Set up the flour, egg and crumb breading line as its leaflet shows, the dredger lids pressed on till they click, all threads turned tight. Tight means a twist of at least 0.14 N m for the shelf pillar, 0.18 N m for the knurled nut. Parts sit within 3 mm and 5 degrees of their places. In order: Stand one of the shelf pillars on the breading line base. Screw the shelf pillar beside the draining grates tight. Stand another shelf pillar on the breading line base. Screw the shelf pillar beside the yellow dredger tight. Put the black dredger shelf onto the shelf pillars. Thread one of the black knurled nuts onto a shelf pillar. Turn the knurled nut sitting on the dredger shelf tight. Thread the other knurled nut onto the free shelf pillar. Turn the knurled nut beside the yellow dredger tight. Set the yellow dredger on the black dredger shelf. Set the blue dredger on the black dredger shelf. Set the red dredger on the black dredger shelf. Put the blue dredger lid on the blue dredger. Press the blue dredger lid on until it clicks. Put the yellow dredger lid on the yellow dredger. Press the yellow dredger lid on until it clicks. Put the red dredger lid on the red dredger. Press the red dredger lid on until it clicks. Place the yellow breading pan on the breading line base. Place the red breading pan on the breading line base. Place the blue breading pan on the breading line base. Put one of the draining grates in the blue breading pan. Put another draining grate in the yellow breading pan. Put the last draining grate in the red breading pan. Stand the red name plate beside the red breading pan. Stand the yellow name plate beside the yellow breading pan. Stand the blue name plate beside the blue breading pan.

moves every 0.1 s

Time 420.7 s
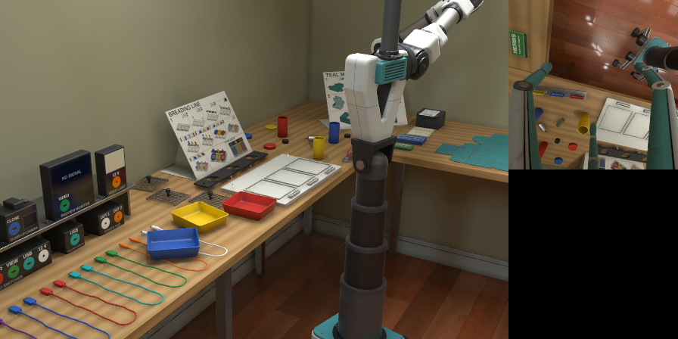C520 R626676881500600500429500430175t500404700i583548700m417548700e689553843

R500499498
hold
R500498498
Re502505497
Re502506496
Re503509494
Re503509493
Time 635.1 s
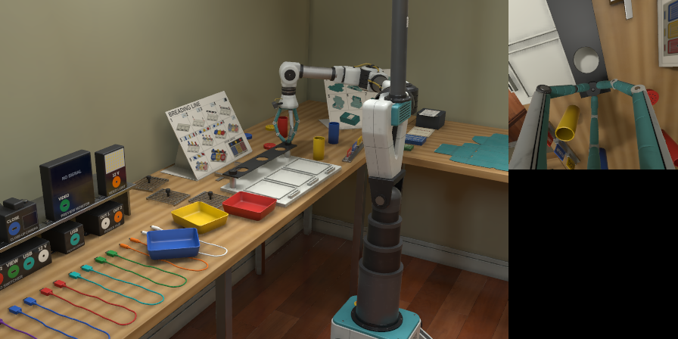C520 R535707901500600499489501599020t500485696i515505698m485512698e622642915

R501502499501577500500m519486492
R501502499501577499500t500510497i481493493e501500500
R501503499500577499500t500509497i482493493m518486492
R501503499500577499500i482494494m517487493
R501503499500576499500
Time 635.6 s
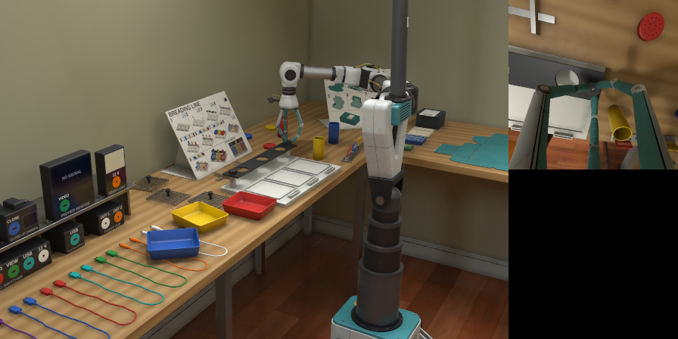C520 R535707901500600499583500556021t500485696i516505698m486512698e623642915

R501503499500576499500i482494493
R501503499500577499500e501500500
R501503499500577499500
R501503499500577499500t500510497i481493493m518486492
R501503498500577499500
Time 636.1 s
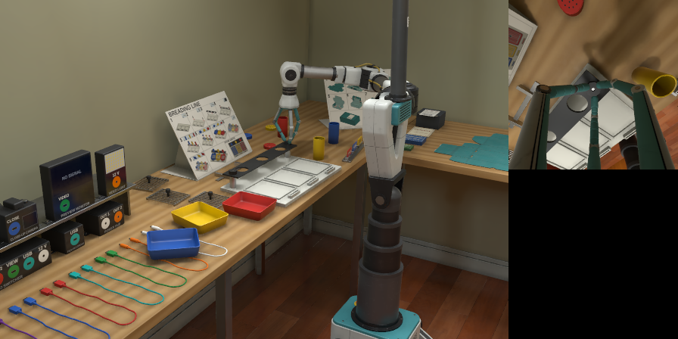C520 R535707901500600500588500453021t500485696i516505697m486512698e623642915

R502503498500577499500t500511497i480493493m519485492
R501503498500577499500
R501503498500577499500e500501500
R501503498500577499500
R501503498499577499500
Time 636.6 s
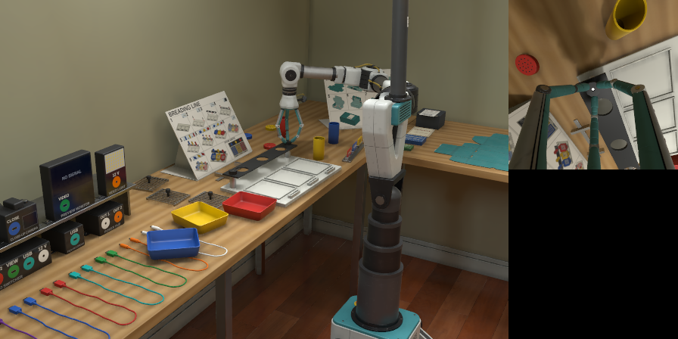C520 R535707901500600500498500400020t500485696i516505697m486512698e623642915

R501503498499577500500
R501503498499577500500
R501503498500575500500t500510497i481493493m519486492e503501501
R501503498500557500500t500506498i485496495m514489494
R501503498500534500500t500497501i496502499m503495498
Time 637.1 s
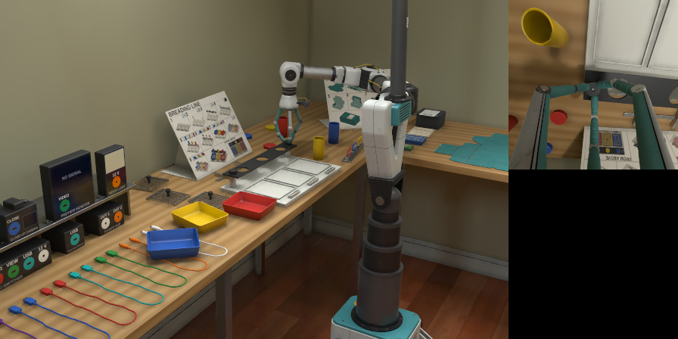C520 R535707901500600500413500451021t500485696i516505697m486512698e623642915

Rt500490503i506508502m493501501
Rt500488503i508509502m491502501
Rt500486504i510510503m492502501
Rt500494502i505504501
R500498498500500500500t500499500i501501500m499500500
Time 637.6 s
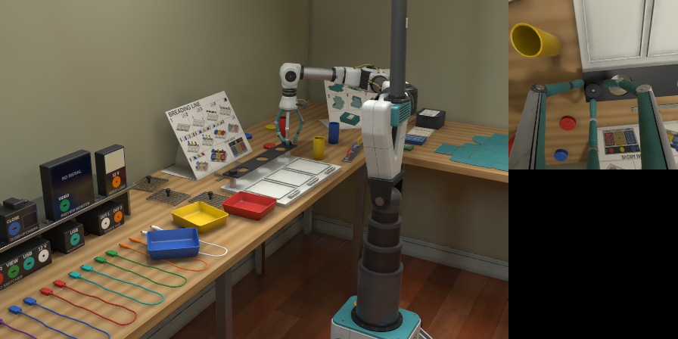C520 R536708901500600500407500462044t500471700i524515700m476513699e623643915

R500498498500498500500t500502499i499499500m501500500
R500498499500480500500
R500499500500457500500t500501500
R500499499500437500500
R500499499500428500500
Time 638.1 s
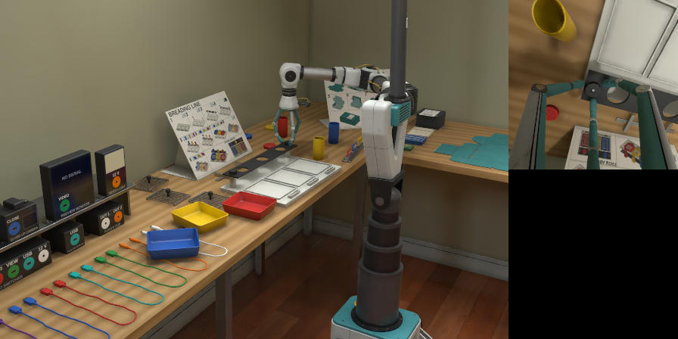C520 R535708901500600499436500423041t500473699i523514700m477513699e623643915

R500498498500426500500
R500498499500425501500e502498500
R500499499500425501500
R500499499500425501500
R501499498500425500500
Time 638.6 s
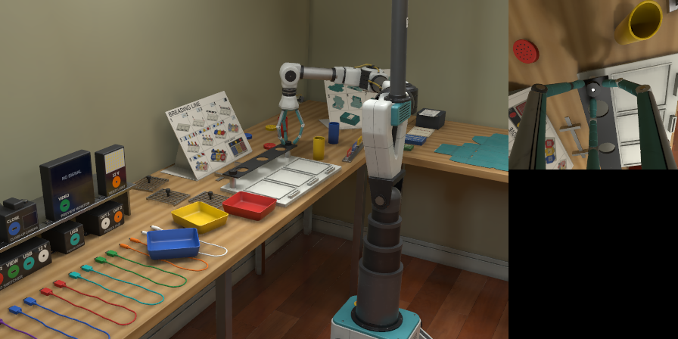C520 R535708901500600499538499407041t500473699i523514700m477513699e623643915

R500499498500424500500
R500499498500424500500
R500499498500424501500e501499500
R501499499500425501500
R501498499500425501500
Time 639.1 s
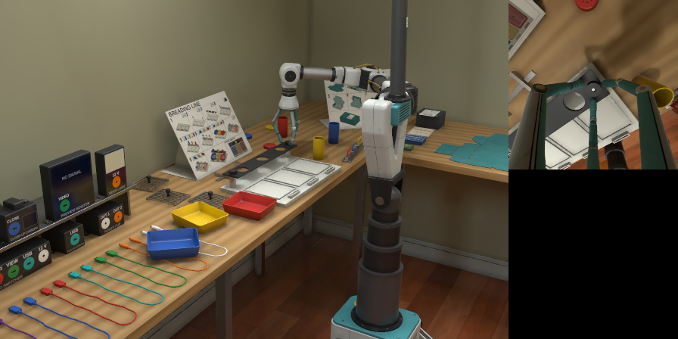C520 R535708901500600499600500491041t500473699i523514700m477513699e623642915

R501498499500425500500
R500499498500425500500
R500499498500424500500
R500499498500424501500e501498500
R500498499500424501500
